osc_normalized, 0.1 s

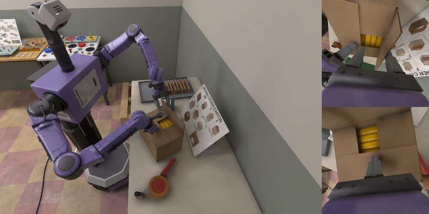R 537 -23 192, 27 47 -84, 75 -65 -12, 0. L 548 96 266, 32 -29 -90, 69 73 1, 60. Base. Camera 709 -557 961, -18 67 -72, 96 27 1

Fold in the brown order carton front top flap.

[0.000, 0.000, 0.000, 0.000, 0.000, 0.000, 1.00, -0.035, -0.038, -0.036, 0.000, 0.000, 0.000, -0.28, 0.000, 0.000, 0.000]
